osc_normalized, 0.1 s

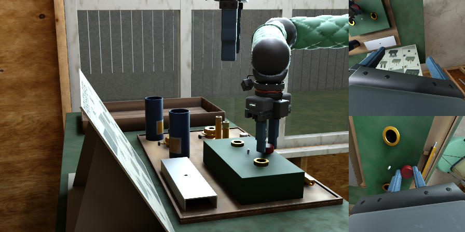R 658 285 87, -1 0 -100, -63 -77 1, 31. L 730 559 333, 0 0 -100, 0 100 0, 110. Camera 690 1215 388, 19 -95 -24, -98 -20 -1

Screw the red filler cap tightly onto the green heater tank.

[0.000, 0.000, 0.000, -0.001, -0.001, -0.265, 0.62, 0.000, 0.000, 0.000, 0.000, 0.000, 0.000, -1.00]
